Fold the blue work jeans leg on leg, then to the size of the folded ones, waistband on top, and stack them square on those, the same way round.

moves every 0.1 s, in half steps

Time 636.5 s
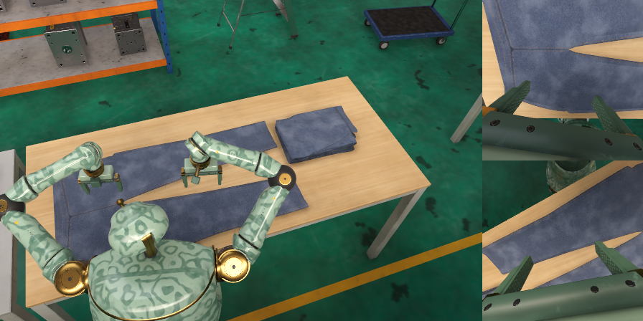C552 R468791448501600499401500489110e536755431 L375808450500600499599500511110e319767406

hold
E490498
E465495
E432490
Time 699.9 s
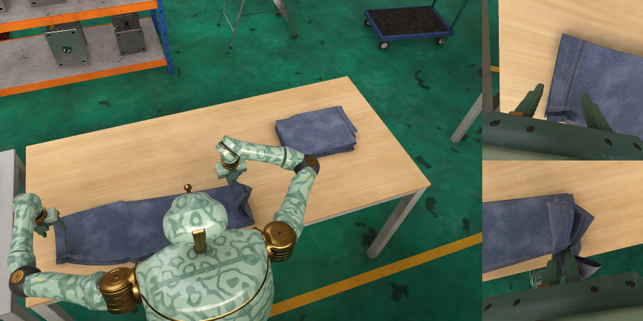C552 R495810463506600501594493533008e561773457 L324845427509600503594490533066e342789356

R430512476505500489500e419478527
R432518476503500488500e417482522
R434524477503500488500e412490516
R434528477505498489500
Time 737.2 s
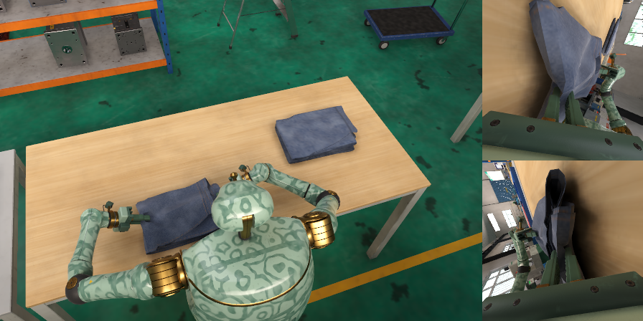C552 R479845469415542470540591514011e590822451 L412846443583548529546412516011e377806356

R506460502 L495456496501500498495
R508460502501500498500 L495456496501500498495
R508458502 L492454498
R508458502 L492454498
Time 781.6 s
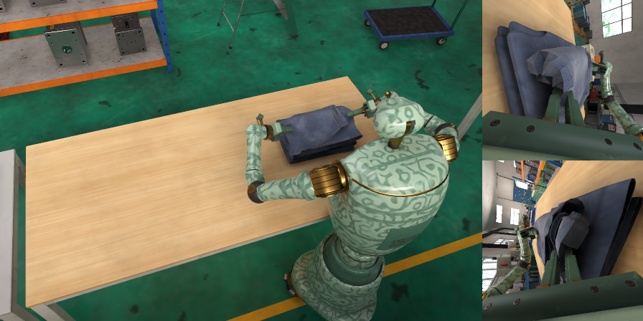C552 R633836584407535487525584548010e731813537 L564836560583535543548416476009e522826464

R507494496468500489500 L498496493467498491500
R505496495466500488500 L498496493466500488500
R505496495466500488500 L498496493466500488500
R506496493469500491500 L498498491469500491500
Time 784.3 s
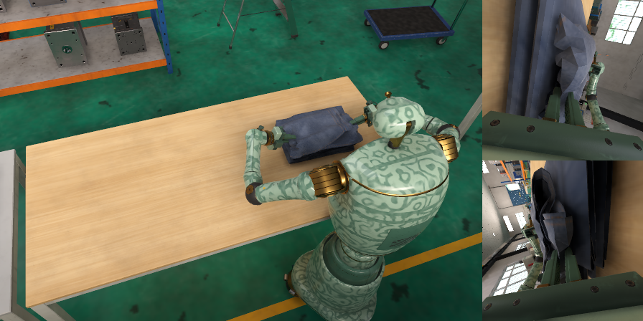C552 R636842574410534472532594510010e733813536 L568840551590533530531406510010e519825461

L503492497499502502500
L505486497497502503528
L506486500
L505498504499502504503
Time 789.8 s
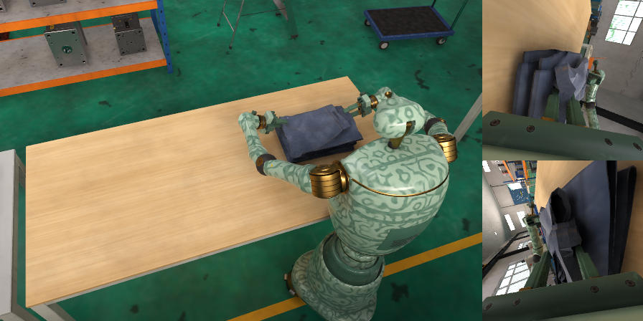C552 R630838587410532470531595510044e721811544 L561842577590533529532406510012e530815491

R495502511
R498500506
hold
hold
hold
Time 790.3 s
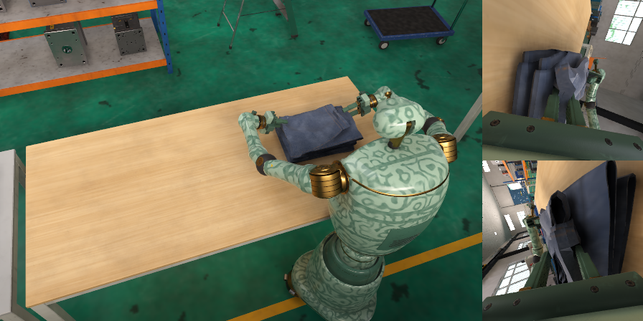C552 R629838588410532470531595510044e719811545 L561842577590533529532406510012e530815491

R500500500500500500489
R502506501
R504512501500500500487
R504514501
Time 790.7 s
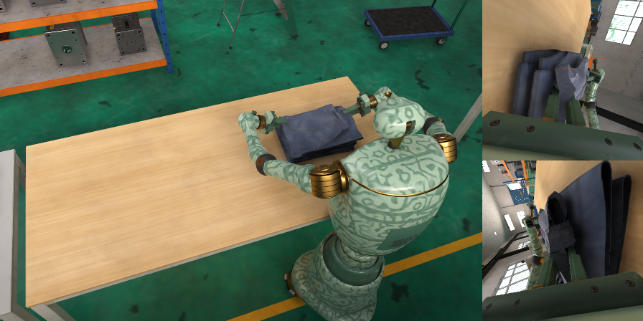C552 R630839588410532470531595510020e719811545 L561842577590533529532406510012e530815491

R502512501500500500490
R502510501500500500490
R504510501500500500494
R502506501502500501494
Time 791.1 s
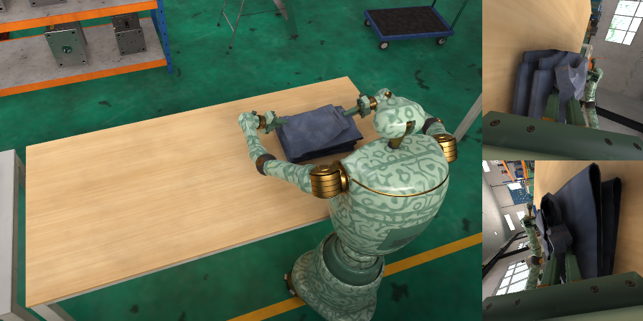C552 R630842589410532470531595510011e718812545 L561842577590533529532406510012e530815491

R500502500502500501495
R499500502500502500495
R499500502500502500495
R500500500
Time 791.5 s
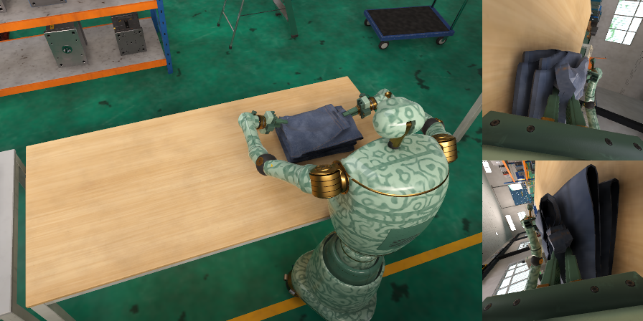C552 R631842589410532471530595510010e718813544 L561842577590533529532406510012e530815491

hold
hold
R501488498506500500500 L498492499503500503500
R503476497514500502500 L498480499511500505500
R503468497521500506500 L498468501517500507500
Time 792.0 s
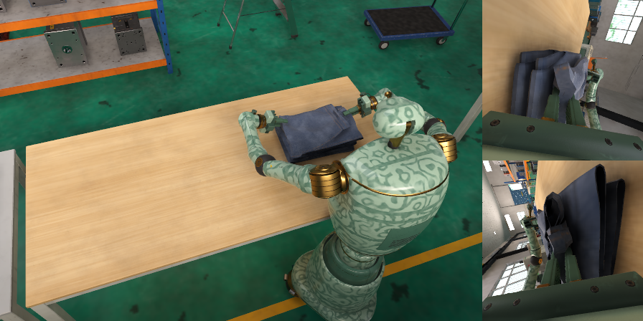C552 R631840589410532472530595513010e720812544 L560841577589534530533406508012e529816490

R503466497524498509500 L498462501521500506500
R502470501526498510500 L497468503523500507500
R501478502526500510500 L495478505521500506500
R501490502519500507500 L495490509515500504500
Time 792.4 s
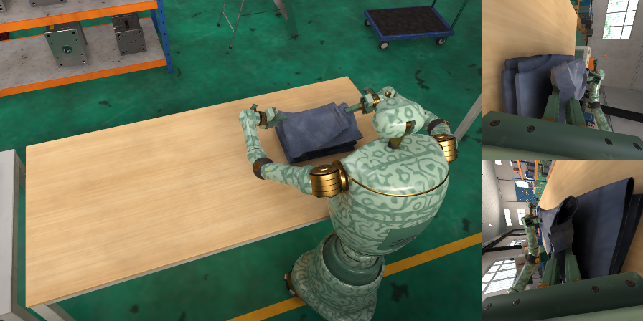C552 R631834588407531478523592532010e724812542 L560834577587533536539408492012e527816487

R500500506510500503500 L495500511508500502500
R497506510 L494506513
R497510510500500500500 L494510513498500499500
R498514508492500498500 L495516509493500496500
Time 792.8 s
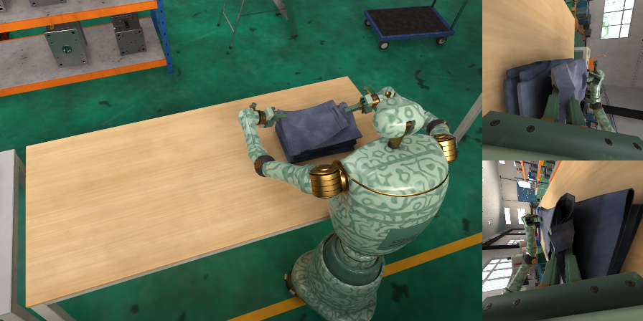C552 R630835590407531480522591535010e723812542 L559835580587533536539409489012e529815490

R499518504487500496500 L498518508489500495500
R499520502485500496500 L498518506487500494500
R498520501485500496500 L499520502487500494500
R498518501489500495500 L502518501489500495500
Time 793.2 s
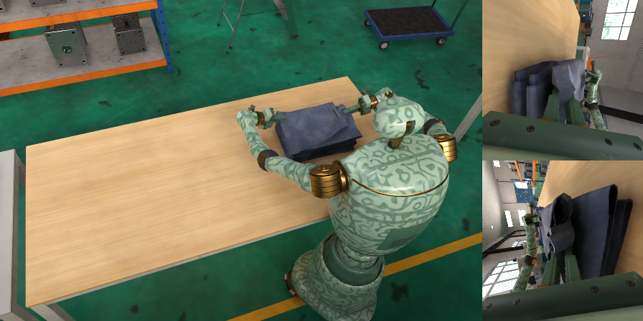C552 R630839591408531476525593526010e719813544 L558839582589532534535406496012e532812495

R498514499491500495500 L502514501492500498500
L502508499
R499502498
hold
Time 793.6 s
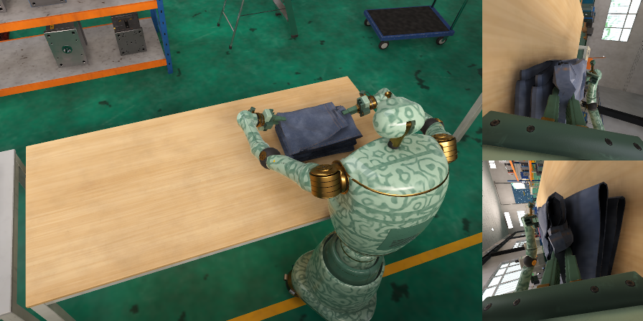C552 R630842591409532475527594521010e718813544 L558841582589532532534406501012e534812496

hold
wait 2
L499500502
hold
hold
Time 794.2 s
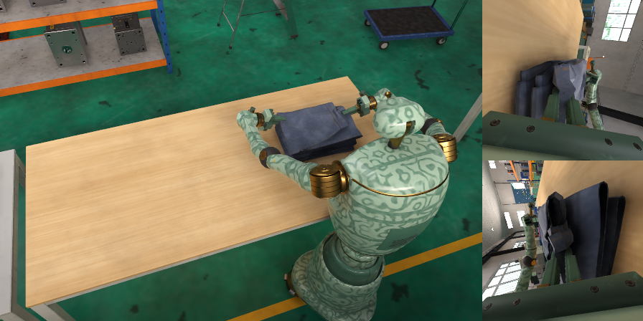C552 R630842591409532475527594521010e718813544 L558842582589532532533406501012e534811497

L500500500
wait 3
R498498499500500500507 L500500500500500500504
R498498499500500500511 L500498500500500500510
R498496499 L502496501500500500508
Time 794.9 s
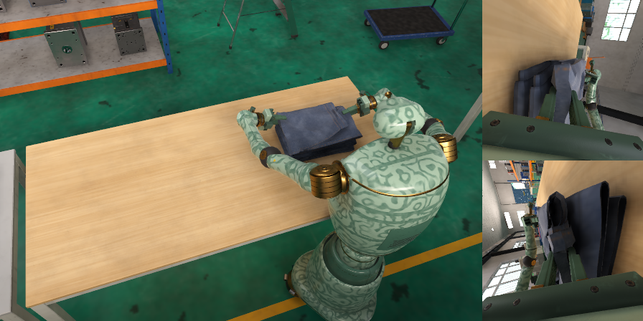C552 R630841591409532475527594521021e718813544 L559841582589532532533406500022e534811497

R496494499500500500509 L502498501498500499508
R496492499 L502496501
R499494498500500500505 L504496501501500502511
R496494499 L504496501
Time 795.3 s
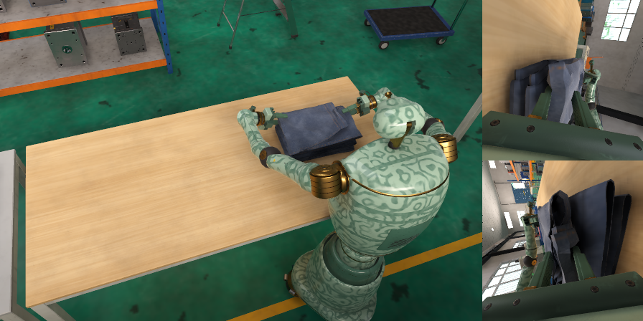C552 R629840591409532475527594521035e718812544 L559839582590531532533406501035e534811497

R496494499 L502500501
R501494498 L500500500
R506498500498500499500 L499500498498498499500
R510500501 L493500496
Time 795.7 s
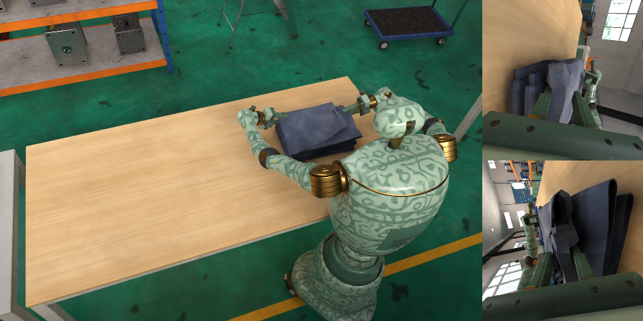C552 R629839591409532474528594520035e719812544 L559839582589532532533406501035e533812496

R514498502498500499500 L486502492498500499500
R522498504496500499500 L477500487
R527498508 L471500486
R531498509498500499500 L467502484498500501500
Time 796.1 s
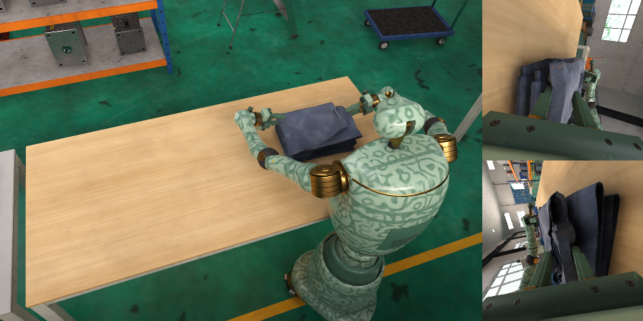C552 R633839592409532474528594518035e720811544 L556839580589532532533405502035e532811495

R535498508496500499500 L466502482
R537500510 L462500481498500499500
R538500511498498499500 L462498481498500499500
R535500510 L467498484
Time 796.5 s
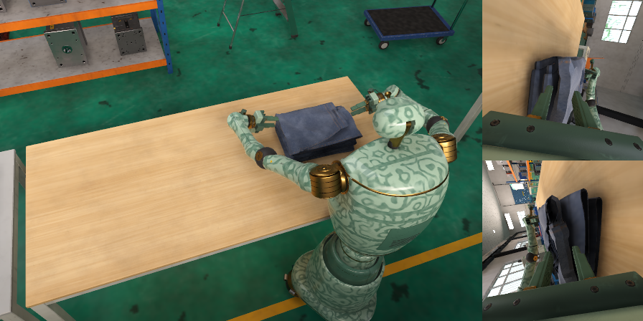C552 R641839594409532473529594516035e722809545 L548840577589532532532405504035e529809495

R527498508498500499500 L476498489
R514498502 L490498493
hold
L501500498498500499500
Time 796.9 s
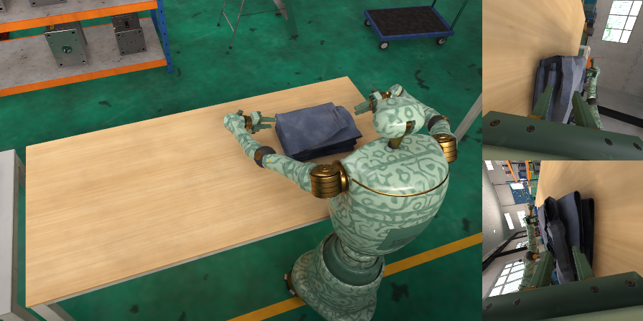C552 R646839595409532472529595515035e723808545 L544839575589532531533406504035e528807495

R500498500
hold
hold
hold
R505490497500500500504 L497488495500500500503e499506496
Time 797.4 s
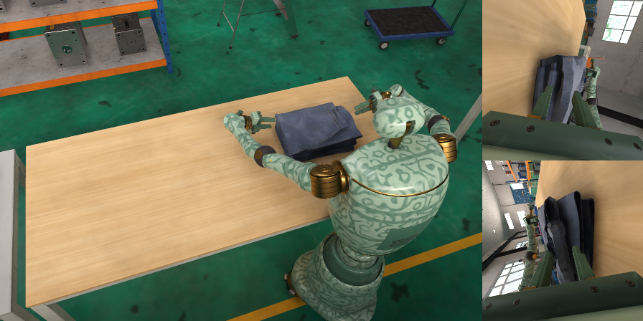C552 R646839595409532472529595515035e723808545 L544840575589532531532405505035e528807495

R509480496499500498509 L494478490499500502508e492512485
R512470495499500496500 L492470483497500503500e481514472
R515462492499500496505 L491462479497500503506e472512465
R518456488499500496500 L493458473497500503500
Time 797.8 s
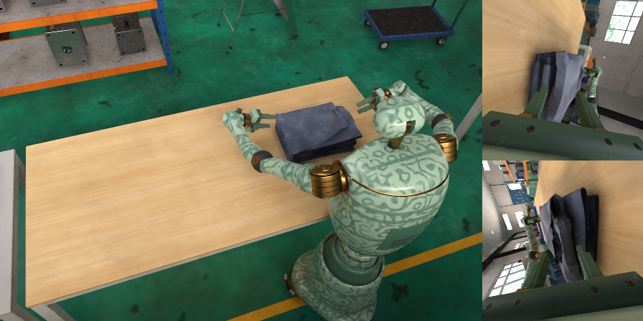C552 R648834595410534472531594515049e727805544 L542834572589534531534406506049e525810489

R519452485500500494505 L494452469495500503505
R518452480500500494500 L495450465495500505500
R519452478500500494505 L495452465496500505504
R519450476500500494500 L498452462496500505500
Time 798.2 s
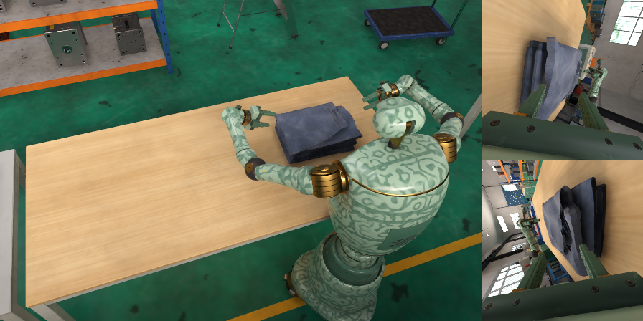C552 R652823591412539473536592514059e734800541 L541823565587539530538408510058e518810480

R520448474500500492504 L499448458496502505505
R521448469500500492500 L501448452496502505500
R522448465500498494505 L503446451496500505504
R521448464500498494500 L505446452496500505500
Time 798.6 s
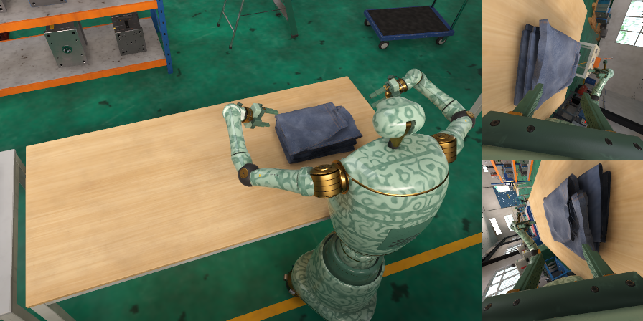C552 R657812584414544473542590515068e742794538 L541812555585544529542410513067e511807471

R521452464500500494500 L505450452496502505503
R517460469499500496500 L503460459497502503500
R513470477501498496500 L503468468499500502500
R506484487501498498500 L502482484
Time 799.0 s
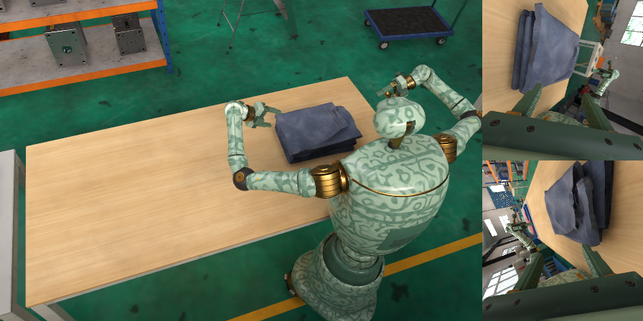C552 R660803578416548473545588515068e747789534 L542803546583548528545412515070e506803463

R502494494500500500503
L500500500
hold
hold
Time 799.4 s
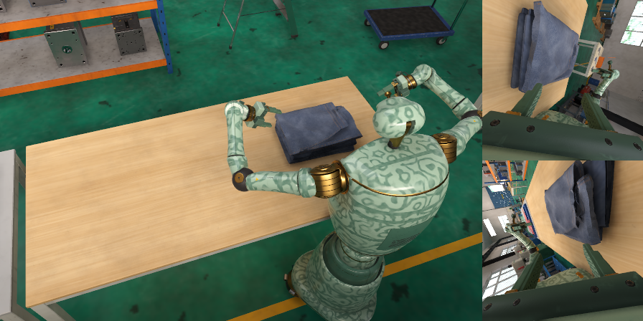C552 R661802577416548473545588515071e748788533 L542802545584547527545412515070e506803463

hold
hold
hold
hold
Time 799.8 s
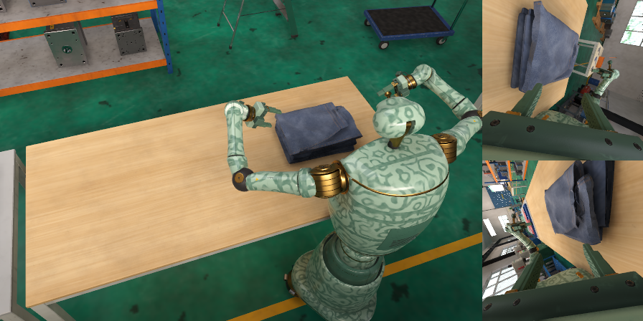C552 R661802577416548473545588515071e748788534 L542803545584547527545412515070e506803463

hold
hold
hold
hold
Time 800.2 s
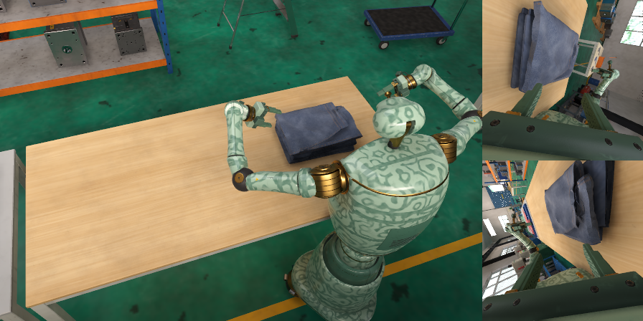C552 R661802577416548473545588515071e748788534 L542803545584547527545412515070e506803463

done
